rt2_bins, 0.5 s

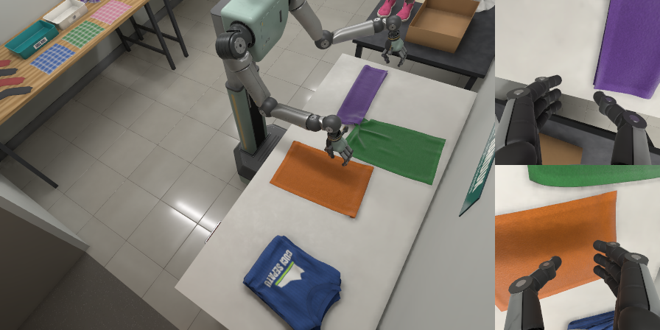R 628 -255 938, 23 1 -97, 97 -2 23, 50, tips 0 -35 145, 23 33 147, 0 33 147, -23 33 147. L 607 486 924, 25 1 -97, -97 -5 -25, 51, tips 0 35 145, 23 -33 147, 0 -34 147, -23 -33 147. Base. Camera 888 -1089 2266, -39 37 -84, 82 56 -14

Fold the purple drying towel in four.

0 128 128 128 128 128 128 153 128 128 128 128 128 128 128 128 128 128 128 128 122 130 125 123 131 153 152 128 128 128 128 128 128 128 128 128 128 128 128 128 128 128
